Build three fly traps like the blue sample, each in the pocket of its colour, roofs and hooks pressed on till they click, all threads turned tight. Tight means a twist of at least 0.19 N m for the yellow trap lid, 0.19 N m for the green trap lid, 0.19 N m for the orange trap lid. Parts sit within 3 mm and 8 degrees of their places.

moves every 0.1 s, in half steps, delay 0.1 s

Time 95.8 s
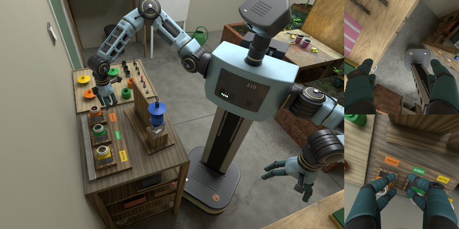C547 R431679427500600500566500425022t518481631i519519631m481519631r481481631e479587474 L602660323500600500416500554112t519566631i519434631m481434631r481566631e675623334

hold
hold
hold
hold
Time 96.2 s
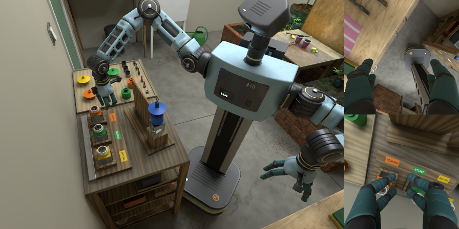C547 R430679427500600500566500425022t518481631i519519631m481519631r481481631e479587474 L601660323500600500416500555112t519566631i519434631m481434631r481566631e675623333

hold
R497504527500498500500
R495510554500494500500
R493516590500492500500
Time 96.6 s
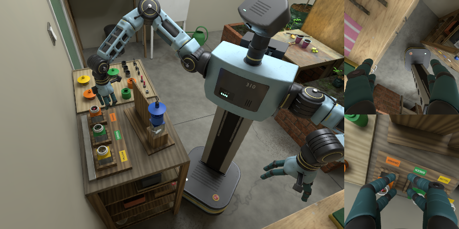C547 R430679429500600500567500425022t518481631i519519631m481519631r481481631e479587474 L601660323500600500416500555112t519566631i519434631m481434631r481566631e675623333

R495522617500490500500
R500524636500488500500
R507528646502488501500
R519528648502486501500
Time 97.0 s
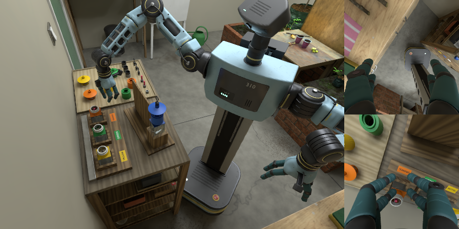C547 R429683446500600499571499429022t518481631i519519631m481519631r481481631e483587481 L601660323500600500416500555112t519566631i519434631m481434631r481566631e675623333

R530528649502486501500
R541528647502486501500
R553528643502486501500
R566528638503486499500
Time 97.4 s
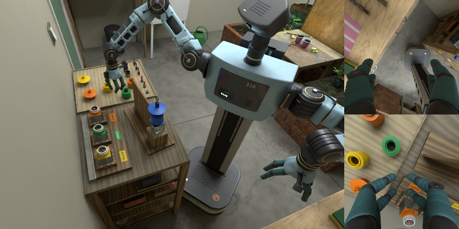C547 R434687469500600499576499435022t518481631i519519631m481519631r481481631e490586489 L601660323500600500416500555112t519566631i519434631m481434631r481566631e675623333

R578528632503486499500
R587530625503486499500
R594532617502486501500
R599534606500486500500e565500536
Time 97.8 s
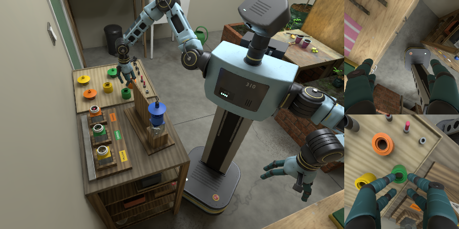C547 R445692489500600500581500441022t518481631i519519631m481519631r481481631e500585495 L601660323500600500416500555112t519566631i519434631m481434631r481566631e674623333

R596534592501488498500e562502534
R583532571501490498500
R563528552
R543524533
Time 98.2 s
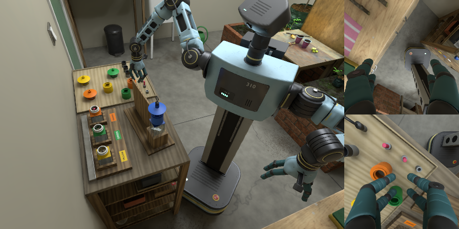C547 R459697503500600499584500446022t518481631i519519631m481519631r481481631e509585501 L601660323500600500416500555112t519566631i519434631m481434631r481566631e674623333

R528520520503498499500
R515518511
R508518506
hold
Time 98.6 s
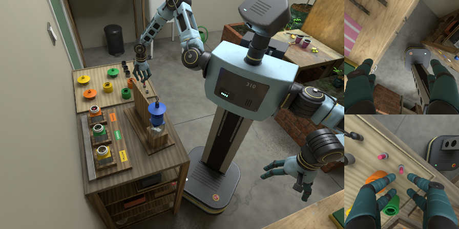C547 R464701506500600500585500447022t518481631i519519631m481519631r481481631e511586502 L601660323500600500416500555112t519566631i519434631m481434631r481566631e675623333

R502506501500500500500
hold
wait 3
R500502500
hold
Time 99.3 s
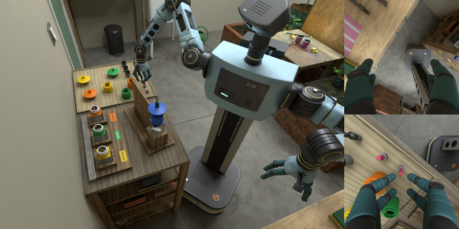C547 R464702506500600500585500448022t518481631i519519631m481519631r481481631e510586502 L601660323500600500416500555112t519566631i519434631m481434631r481566631e675623333

hold
hold
R502500501
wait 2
R500518500
R500536500t500506500i500495500m500495500r500505500
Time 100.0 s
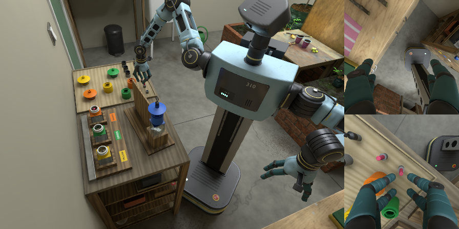C547 R464702506500600500585500448022t518481631i519519631m481519631r481481631e510586502 L601660323500600500416500555112t519566631i519434631m481434631r481566631e675623333

R500538500
R500526500t500506500i500494500r500505500
Rt500506500i500494500m500495500r500505500
R500504500t500506500i500495500m500495500r500505500
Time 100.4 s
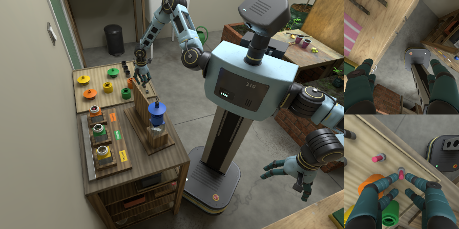C547 R464708506500600500585500447011t518487631i519514631m481514631r481486631e507589503 L601660323500600500416500555112t519566631i519434631m481434631r481566631e675623333

Rt500506500i500494500m500495500r500505500
Rt500500499i500500499m500495500r500505500
Rm500495500r500505500
Rm500495500r500505500
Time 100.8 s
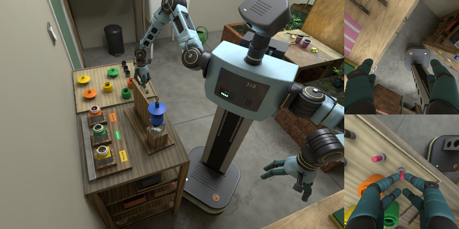C547 R464708506500600500585500448007t518489632i519513632m481509631r481492631e506589503 L601660323500600500416500555112t519566631i519434631m481434631r481566631e675623333

Rt500504499i500495499m500498499r500502499
Rt500507498i500490497m500494496r500507496
Rt500510497i500485495m500490494r500511494
Rt500510496i500485494m500489494r500511494
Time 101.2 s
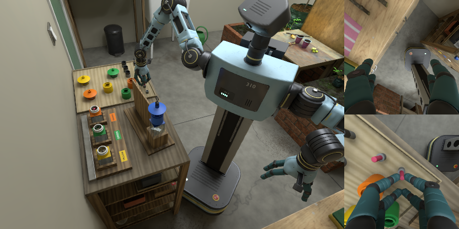C547 R463708506500600500585500448005t518490631i519512631m481506630r481494631e506589503 L601660323500600500416500555112t519566631i519434631m481434631r481566631e675623333

hold
hold
R502476501
R499452497
R484434481
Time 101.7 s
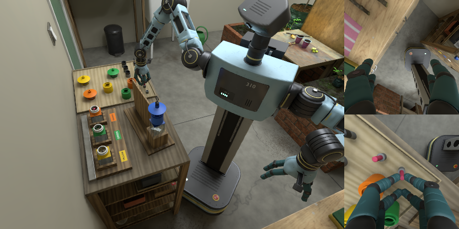C547 R463706506500600500585500447005t518491631i519512631m481506630r481495630e507589503 L601660323500600500416500555112t519566631i519434631m481434631r481566631e675623333

R466430458e515472485
R443436429
R426444407
R420454391
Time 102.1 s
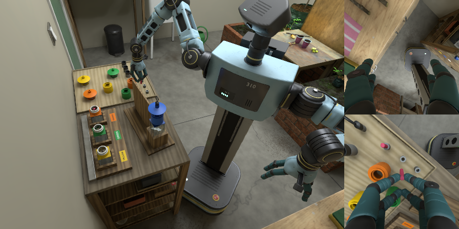C547 R458696500500600501585500447005t518491631i519512631m481506630r481495630e509584500 L602660323500600500416500555112t519566631i519434631m481434631r481566631e675623333

R417462381
R421468377
R425472372e438512468
R431474368
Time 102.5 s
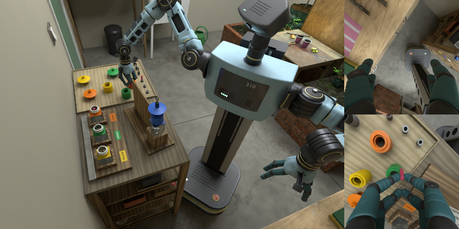C547 R444690482501600501585500448005t518491631i519512631m481506630r481495630e501583494 L601660323500600500416500555112t519566631i519434631m481434631r481566631e674623333

R435474365
R440474363
R447474361
R455472358
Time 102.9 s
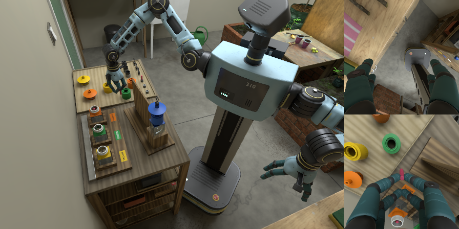C547 R434686461501600501585500448005t518491631i519512631m481506630r481495630e490585488 L601660323500600500416500555112t519566631i519434631m481434631r481566631e675623333

R460472356
R467472354
R474474353
R481474353
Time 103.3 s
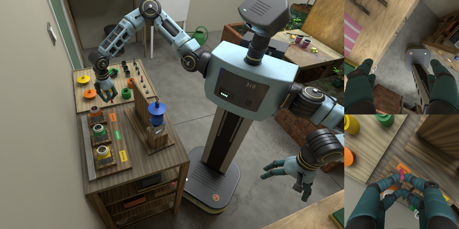C547 R427682438501600501585500448005t518491631i519512631m481506630r481495630e481590481 L601660323500600500416500555112t519566631i519434631m481434631r481566631e675623333

R485472353
R492472352
R499472350
R508474350
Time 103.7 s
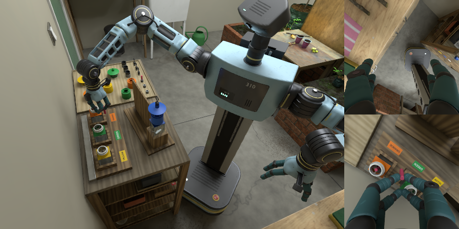C547 R424677415501600502585500447005t518491631i519512631m481506630r481495630e472594469 L601660323500600500416500555112t519566631i519434631m481434631r481566631e675623333

R515476348
R521478349
R526484348
R531490357e502518386
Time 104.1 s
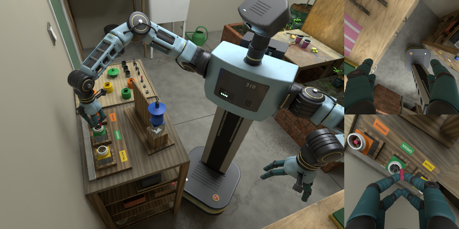C547 R425674392500600502585501447005t518491631i519512631m481506630r481495630e469593451 L601660323500600500416500555112t519566631i519434631m481434631r481566631e675623333

R533500369e505526398
R528508397
R522516425
R515520452
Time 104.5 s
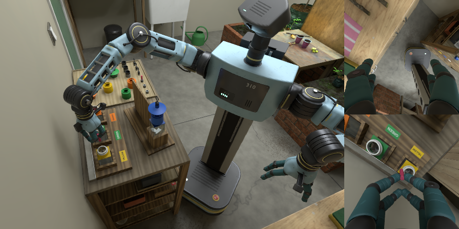C547 R429673372501600501585500447005t518491631i519512631m481506630r481495630e470596434 L601660322500600500416500555112t519566631i519434631m481434631r481566631e675623333

R510522472
R505522487
R502518494
R503512499
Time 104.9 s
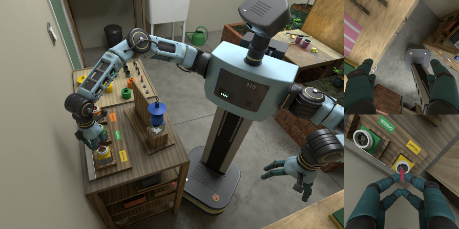C547 R430677367500600501585500447005t518491631i519512631m481506630r481495630e471599429 L601660323500600500416500555112t519566631i519434631m481434631r481566631e675623333

hold
hold
R501500503
hold
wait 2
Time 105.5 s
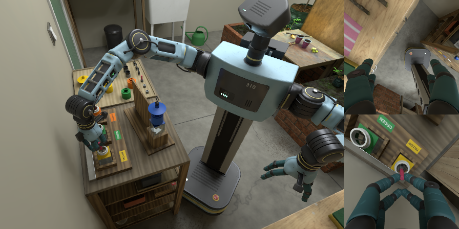C547 R430678367500600500585500447005t518491631i519512631m481506630r481495630e470599428 L601660323500600500416500555112t519566631i519434631m481434631r481566631e675623333

hold
R502498505
hold
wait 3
R503512503496500498500
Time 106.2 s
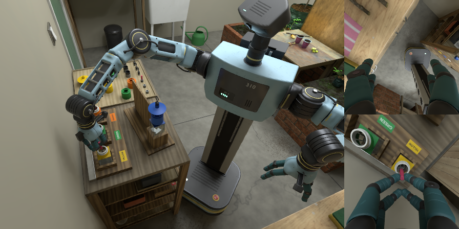C547 R430678367500600500585500447005t518491631i519512631m481506630r481495630e470599429 L601660323500600500416500555112t519566631i519434631m481434631r481566631e675623333

R505524504493500495500
R504534506
R503538503
R501538503
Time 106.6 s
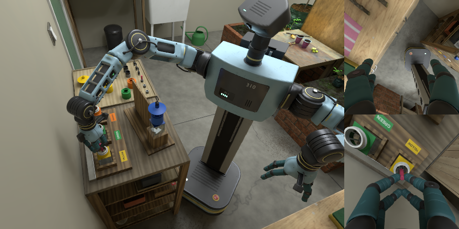C547 R431682368502600498585497447005t518491631i519512631m481506630r481495630e470600429 L601660323500600500416500555112t519566631i519434631m481434631r481566631e675623333

R502538501
R502532501
R501524503
hold
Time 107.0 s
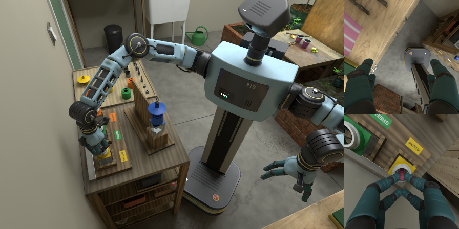C547 R431688368502600498585497447005t518491631i519512631m481506630r481495630e469603428 L601660323500600500416500555112t519566631i519434631m481434631r481566631e675623333

hold
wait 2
Rt500506497i500488495m500492496r500508496
Rt500502499i500496499m500497499r500503499
Rt500499500i500501500m500501500r500499500
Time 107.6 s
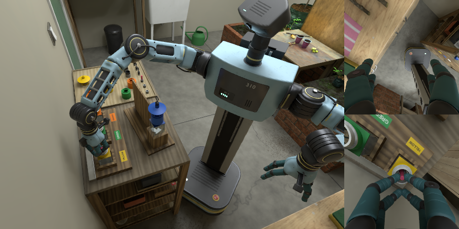C547 R431689368502600497585497447005t518491631i519512631m481506630r481494630e469604428 L601660323500600500416500555112t519566631i519434631m481434631r481566631e675623333

Rt500497500i500503500m500503500r500497500
Rt500496500i500505500m500505500r500496500
Rt500496500
Ri500504500
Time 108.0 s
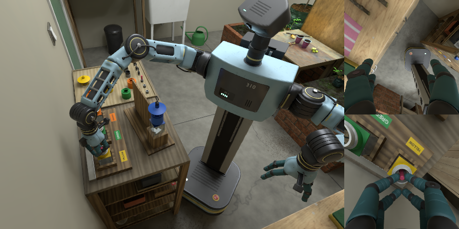C547 R431689368502600497585497447009t518489631i519513631m481509630r481492630e469604428 L601660323500600500416500555112t519566631i519434631m481434631r481566631e675623333

Rt500496501i500504501m500501500
R501496503t500496501i500505501r500499500
R501478503t500495501i500505501
R500456506500502500500t500491501i500510501m500505500r500493500
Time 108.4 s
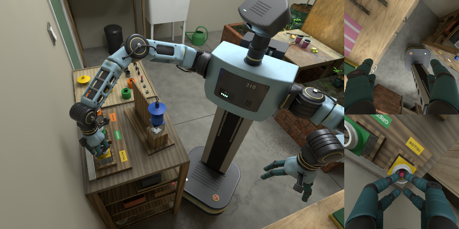C547 R431689368502600498585497447011t518487630i519515631m481511630r481490631e469604428 L601660323500600500416500555112t519566631i519434631m481434631r481566631e675623333

R495446528500508500500t500494500i500506500m500506500r500493500
R485448557500516500500t500498500i500501500m500506501r500493501
R476462594500522500500
R469478621500526500500i500497499r500498500e490482602
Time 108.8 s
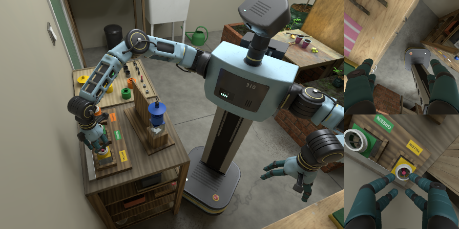C547 R430682371502600497583497445026t518480631i519522632m481516630r481483631e469600432 L601660322500600500416500555112t519566631i519434631m481434631r481566631e675623333

R468494640502530501500t500501500m500502500e491492615
R470504650502532501500i500499500
R475512654502534501500m500501500
R482516655503536499500
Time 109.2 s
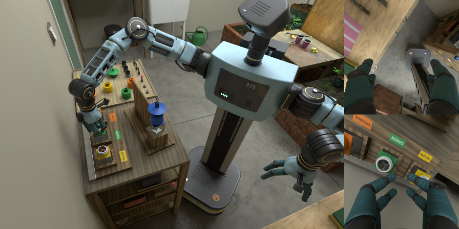C547 R425680391501600497574497433022t518481631i519519631m481519631r481482631e468597450 L601660323500600500416500555112t519566631i519434631m481434631r481566631e675623333

R488518655503538499500
R493520653503538499500
R499522653503540499500e533496592
R504522653503542499500
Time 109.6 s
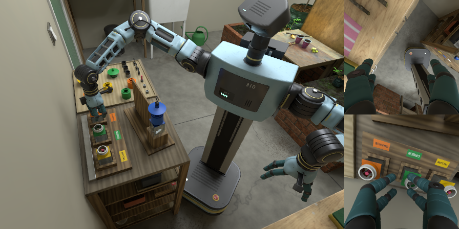C547 R422682415500600497559497419022t518481631i519519631m481519631r481482631e470599469 L601660323500600500416500555112t519566631i519434631m481434631r481566631e675623333

R509520655504542500500
R515518658504544500500
R519518657504544500500
R523516659503546499500
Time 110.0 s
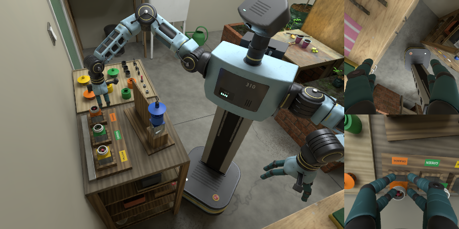C547 R423685438500600497540497409022t518481631i519519631m481519631r481482631e477595480 L601660323500600500416500555112t519566631i519434631m481434631r481566631e675623333

R528516657503546499500
R533516656503544499500
R540516655503544499500
R546516651503542499500
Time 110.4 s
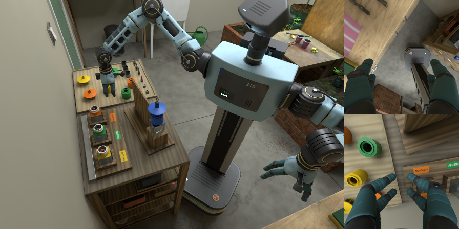C547 R427688462500600498517498402022t518481631i519519631m481519631r481482631e485589486 L601660323500600500416500555112t519566631i519434631m481434631r481566631e675623333

R551516649503542499500
R556516647504540500500
R561516644503540499500e545494534
R567518642502538501500e546498536
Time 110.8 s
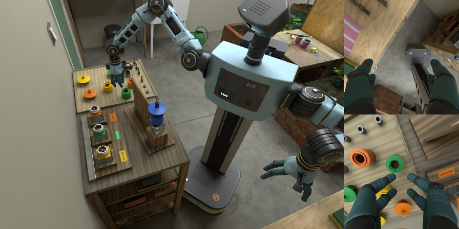C547 R434691485500600498495498400022t518481631i519519631m481519631r481482631e492587491 L601660323500600500416500555112t519566631i519434631m481434631r481566631e675623333

R570518639502536501500e546502536
R573522636503534499500e542506535
R577522629503530499500e540510534
R573526617503528499500e535514532
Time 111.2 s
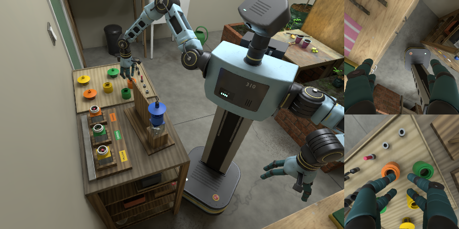C547 R444694506499600499475499403022t518481631i519519631m481519631r481482631e500587497 L601660323500600500416500555112t519566631i519434631m481434631r481566631e675623333

R562524595503524499500e528516527
R549522570503520499500
R533520546
R521518528
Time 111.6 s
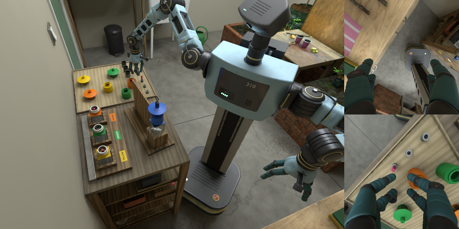C547 R454698522500600499462499408022t518481631i519519631m481519631r481482631e505589502 L601660323500600500416500555112t519566631i519434631m481434631r481566631e675623333

R511518515
R506518507
hold
hold
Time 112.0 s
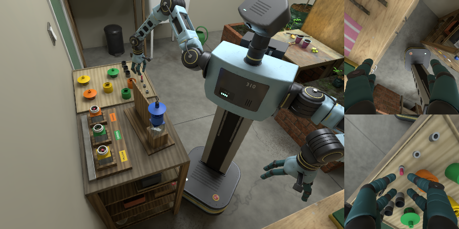C547 R457701526500600500459500409022t518481631i519519631m481519631r481482631e505591503 L601660323500600500416500555112t519566631i519434631m481434631r481566631e675623333

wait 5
R501500498
hold
hold
R498510499
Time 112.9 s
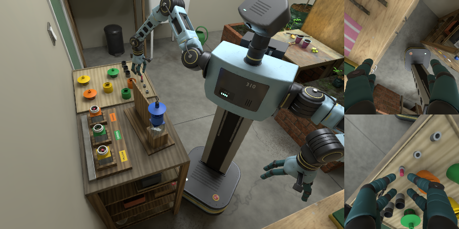C547 R457702526500600500459500409022t518481631i519519631m481519631r481482631e504591503 L601660323500600500416500555112t519566631i519434631m481434631r481566631e674623333

R496522498
R496530498
R498530499t500505500i500494500m500495500r500504500
R502522501
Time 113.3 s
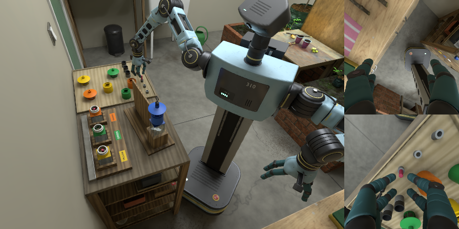C547 R456705526500600500459500409022t518481631i519519631m481519631r481482631e503593503 L601660323500600500416500555112t519566631i519434631m481434631r481566631e675623333

R502514501t500505500i500494500m500495500r500504500
Rt500505500i500494500m500495500r500504500
Rt500505500i500494500m500495500r500504500
Rt500505500i500494500m500495500r500504500
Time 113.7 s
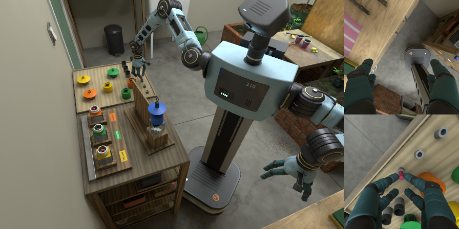C547 R456708526500600500459500409008t518488631i519512632m481513631r481486631e502595504 L601660323500600500416500555112t519566631i519434631m481434631r481566631e675623333

Rt500500499i500499499m500495500r500504500
Rt500500499m500495500r500504500
Rm500495500r500504500
Rr500504500
